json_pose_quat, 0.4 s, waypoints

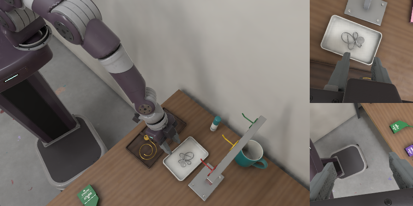R 275 -45 412, 10 41 -91, 97 -24 -1, 94. L 568 394 127, 45 14 -88, 29 -96 0, 40. Camera 757 200 871, -42 28 -86, 58 81 -2
{"right": {"position": [0.275, -0.045, 0.412], "rotation": [0.137, -0.769, -0.601, -0.169], "gripper": 0.094}, "left": {"position": [0.568, 0.394, 0.127], "rotation": [0.038, -0.960, -0.142, -0.239], "gripper": 0.040}}

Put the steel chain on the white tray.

{"right": {"position": [0.276, -0.045, 0.412], "rotation": [0.137, -0.769, -0.601, -0.170]}, "left": {"position": [0.566, 0.394, 0.127], "rotation": [0.037, -0.960, -0.143, -0.236]}}
